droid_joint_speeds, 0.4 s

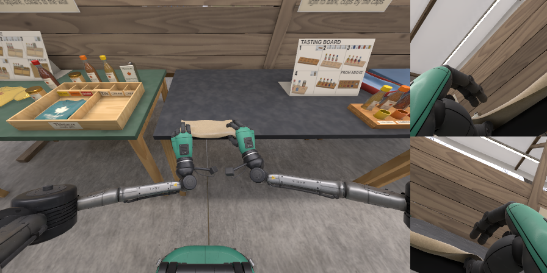R joints 60 51 -95 104 -66 -59 138, 576 -107 33, 84 32 -44, 47 -1 88, 27, tips 15 24 125, 24 66 126, 7 65 126, -10 40 66, -22 40 59. L joints 52 30 -90 93 -65 -88 108, 573 85 33, 94 19 -30, -30 0 -95, 28, tips 15 -24 124, 24 -66 126, 6 -68 125, -10 -40 66, -21 -39 60. Torso joints 219. Base. Head 0 38. Camera 153 0 448, 68 0 -73, 0 -100 0

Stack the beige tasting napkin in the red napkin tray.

[-0.03, -0.01, -0.01, -0.02, -0.03, -0.02, 0.01, 0.89, 0.000, 0.015, 0.000, 0.000, -0.019, 0.000, 0.000, -0.019, 0.000, 0.000, 0.000, 0.000, 0.000, 0.000, 0.000, -0.02, -0.01, -0.01, -0.03, -0.02, -0.01, 0.02, 0.86, -0.001, -0.012, 0.000, 0.000, 0.019, 0.000, 0.000, 0.016, 0.000, 0.000, 0.000, 0.000, 0.000, 0.000, 0.000, 0.000, 0.000, 0.000, 0.000, 0.00, 0.00]
